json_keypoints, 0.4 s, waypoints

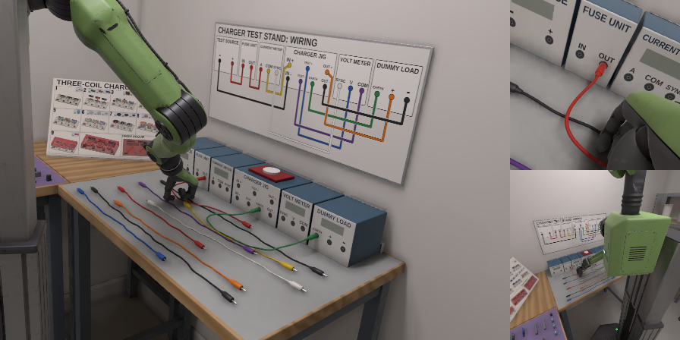R 301 -444 2, 16 14 -98, 45 -89 -5, 11, tips 17 29 106, 17 65 108, 6 43 75, -10 41 66. Base. Camera -970 -275 536, 91 -29 -31, -27 -96 11
{"arm": {"points": [281.5, -460.8, 118.8, 294.1, -430.3, 2.4, 307.9, -457.7, 0.8], "thumb": [17.1, 28.7, 106.3], "index": [17.4, 65.3, 107.7], "middle": [6.5, 43.4, 74.6], "ring": [-10.1, 40.6, 66.3]}, "base": [0.0, 0.0, 0.000]}

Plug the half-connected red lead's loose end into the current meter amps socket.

{"arm": {"points": [281.1, -460.1, 119.2, 295.6, -433.3, 2.6, 306.1, -454.2, 1.4], "thumb": [17.1, 33.7, 106.3], "index": [17.6, 59.1, 107.9], "middle": [6.4, 43.5, 74.7], "ring": [-10.1, 40.6, 66.4]}, "base": [0.1, 0.0, 0.000]}
